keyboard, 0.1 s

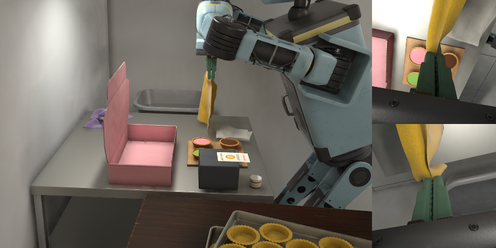R 102 351 1619, -1 100 0, -100 -1 3, 1. L 98 348 1427, 0 100 0, 100 0 -3, 2. Base. Camera 580, 1 35 94, 100 -3 0

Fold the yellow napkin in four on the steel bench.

R> a2 f5 x1 L> a2 f5 x2
